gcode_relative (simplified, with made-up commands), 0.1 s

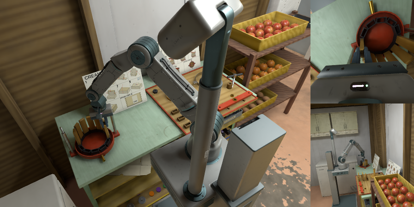R 470 330 141, -1 0 -100, 23 97 0, 11. Base. Camera -379 450 1005, 66 -33 -67, -49 -87 -5

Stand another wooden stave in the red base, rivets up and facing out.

G91 G1 X-0.1 Y0.0 Z-0.4 A0.0 B0.0 C0.0 S25.9
